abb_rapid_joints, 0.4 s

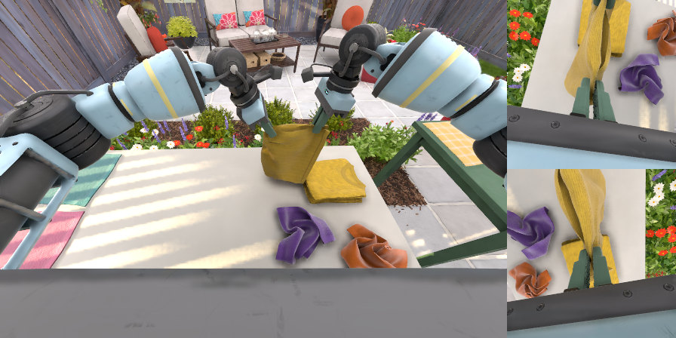R joints 110 34 -79 79 -85 93 -50, 576 -187 1039, -1 17 -98, 100 9 1, 7. L joints 108 15 -82 76 -81 68 -27, 560 -53 1037, 4 -53 -85, -100 -7 -1, 7. Torso joints 454. Base. Head 0 52. Camera 161 -1 1363, 62 0 -78, 0 -100 0
T_ROB_R: MoveAbsJ [109.8,34.0,-79.1,78.8,-85.5,93.1,-50.0], vmax, fine, tool0;
T_ROB_R: g_MoveTo 7.3;
T_ROB_L: MoveAbsJ [108.1,14.9,-81.7,76.3,-80.6,67.7,-27.1], vmax, fine, tool0;
T_ROB_L: g_MoveTo 7.3;
Set_torso [453.9];
Set_base [0.0,0.0,0.0];
Set_head [-0.1,51.5];

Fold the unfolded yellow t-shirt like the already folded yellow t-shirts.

T_ROB_R: MoveAbsJ [109.8,34.0,-79.1,78.8,-85.5,93.1,-50.1], vmax, fine, tool0;
T_ROB_R: g_MoveTo 5.5;
T_ROB_L: MoveAbsJ [108.1,14.9,-81.7,76.3,-80.7,67.7,-27.1], vmax, fine, tool0;
T_ROB_L: g_MoveTo 5.8;
Set_base [0.0,-68.0,0.0];
Set_head [0.1,51.5];
